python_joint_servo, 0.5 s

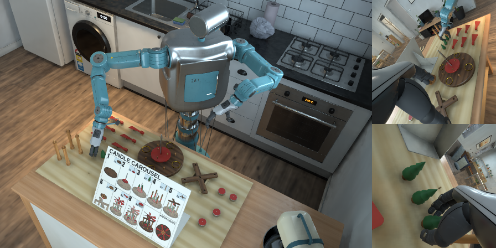R joints 110 112 -132 105 -142 42 -136, 294 -635 932, -10 -20 -97, 90 -44 0, 34, tips 15 22 124, 24 72 125, 6 72 125. L joints 95 14 -74 78 102 -72 -23, 478 -48 1181, 0 0 -100, -5 100 0, 96, tips 15 12 123, 21 -106 124, 4 -106 125. Torso joints 389. Base. Camera 1460 -623 2264, -66 27 -70, 31 95 8
right.servo_j([1.915, 1.948, -2.296, 1.837, -2.479, 0.728, -2.372])
right.gripper.move(0.034)
right.move_thumb(0.015, 0.022, 0.124)
right.move_index(0.024, 0.072, 0.125)
right.move_middle(0.006, 0.072, 0.125)
left.servo_j([1.652, 0.239, -1.287, 1.360, 1.773, -1.258, -0.405])
left.gripper.move(0.096)
left.move_thumb(0.015, 0.012, 0.123)
left.move_index(0.021, -0.106, 0.124)
left.move_middle(0.004, -0.106, 0.125)
torso.move(0.389)
base.move(0.000, 0.000, 0.000)

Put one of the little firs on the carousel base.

right.servo_j([1.915, 1.949, -2.295, 1.837, -2.478, 0.729, -2.373])
right.gripper.move(0.020)
right.move_thumb(0.015, 0.028, 0.124)
right.move_index(0.024, 0.062, 0.125)
right.move_middle(0.006, 0.064, 0.125)
